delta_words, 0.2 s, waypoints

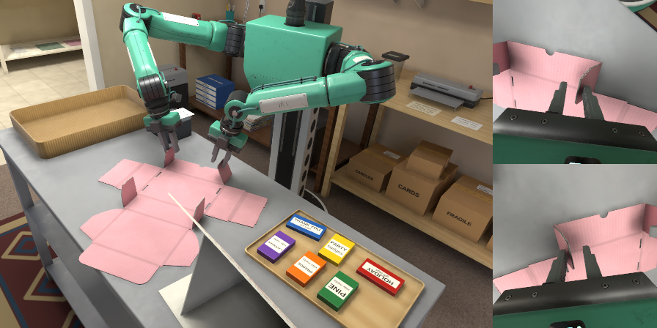R -210 634 1045, 25 96 -8, 90 -26 -35, 27. L -48 635 985, -24 97 9, 90 26 -34, 27. Base. Camera 1528, 3 55 84, 100 -6 0

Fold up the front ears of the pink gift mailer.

R right 19 down 13 near 6 tipleft 2 close 3 L left 19 down 13 away 6 tipnear 2 tipright 1 close 3 B500500501
